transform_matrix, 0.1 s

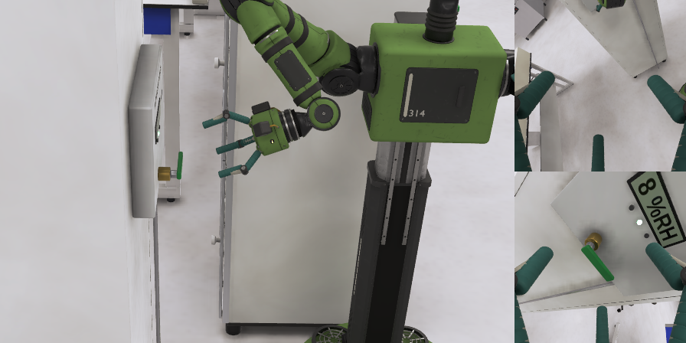R 332 -488 1191, 8 -94 -34, -4 -34 94, 102. L 404 68 1379, 6 -86 -51, -99 3 -17, 102. Camera 1785 -480 2052, -85 5 -53, 3 100 4
right matrix: 0.996 -0.044 0.076 0.332 0.056 -0.341 -0.938 -0.488 0.067 0.939 -0.338 1.191; gripper: 0.102
left matrix: -0.158 -0.985 0.063 0.404 -0.515 0.027 -0.857 0.068 0.842 -0.168 -0.512 1.379; gripper: 0.102

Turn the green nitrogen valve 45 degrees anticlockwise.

right matrix: 1.000 -0.020 0.004 0.313 -0.001 -0.270 -0.963 -0.496 0.020 0.963 -0.270 1.153
left matrix: -0.158 -0.986 0.062 0.404 -0.514 0.028 -0.857 0.068 0.843 -0.167 -0.511 1.379
